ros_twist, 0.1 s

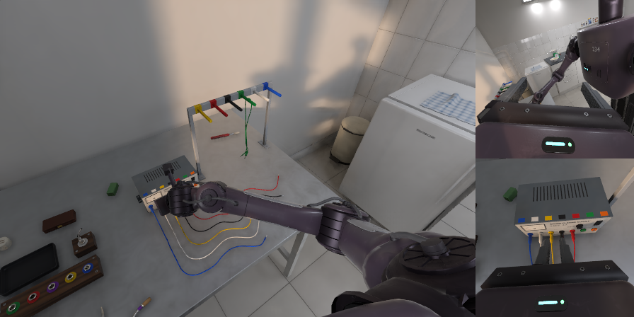R 624 -80 81, 68 6 -73, 9 -100 0, 18. L 334 167 491, -23 -97 -7, -90 24 -36, 110. Camera 127 -39 686, 63 -36 -69, -50 -87 0

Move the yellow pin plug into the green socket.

right_twist: {linear: {x: -0.003, y: 0.014, z: -0.004}, angular: {x: 0.00, y: 0.00, z: 0.00}}
right_gripper: {position: 0.018}
left_twist: {linear: {x: 0.000, y: 0.000, z: 0.000}, angular: {x: 0.00, y: 0.00, z: 0.00}}
left_gripper: {position: 0.110}
